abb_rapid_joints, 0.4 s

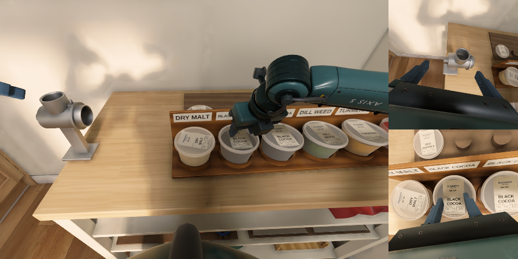R joints 98 48 -91 123 -106 81 66, 456 -148 939, 43 7 -90, 18 -98 1, 48. L joints 28 73 16 124 -99 95 23, 419 382 1091, 70 -10 -71, -14 -99 0, 110. Torso joints 312. Base. Head -2 41. Camera 113 -3 1248, 75 -3 -66, -4 -100 0
T_ROB_R: MoveAbsJ [97.6,48.4,-90.5,123.1,-106.5,80.8,65.7], vmax, fine, tool0;
T_ROB_R: g_MoveTo 48.0;
T_ROB_L: MoveAbsJ [27.9,73.2,16.2,124.2,-98.9,95.3,23.4], vmax, fine, tool0;
T_ROB_L: g_MoveTo 110.0;
Set_torso [312.1];
Set_base [0.0,0.0,0.0];
Set_head [-2.1,41.2];

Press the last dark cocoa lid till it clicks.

T_ROB_R: MoveAbsJ [94.5,50.3,-92.2,127.1,-118.5,76.4,70.1], vmax, fine, tool0;
T_ROB_R: g_MoveTo 18.5;
T_ROB_L: MoveAbsJ [27.9,73.2,16.1,124.3,-98.9,95.3,23.4], vmax, fine, tool0;
